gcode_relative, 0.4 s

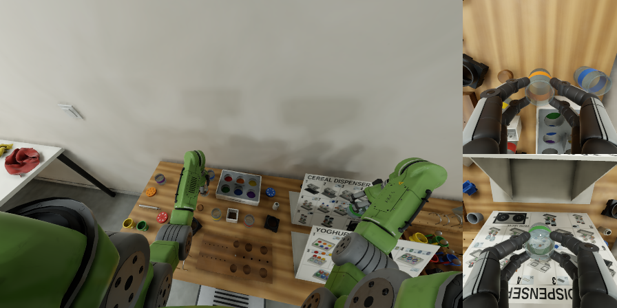R 430 -478 251, 0 0 -100, -5 100 0, 30, tips 19 -22 146, 18 24 146, -18 23 147, -18 -24 147. L 484 231 100, 0 -1 -100, 100 -4 0, 31, tips 19 23 146, 18 -24 146, -18 -23 146, -18 23 146. Base. Camera 109 11 876, 63 10 -77, 16 -99 0

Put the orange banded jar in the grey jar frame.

T1 G91 G1 X-0.2 Y0.3 Z0.2 A0.0 B0.0 C0.0 S14.6
T2 G91 G1 X31.1 Y-45.7 Z55.2 A0.0 B0.0 C0.0 S15.8
T2 M100 (thumb) -0.2 -4.6 -2.1
T2 M100 (index) 0.0 6.0 -3.5
T2 M100 (middle) 0.0 7.0 -3.6
T2 M100 (ring) 0.0 -6.8 -3.6
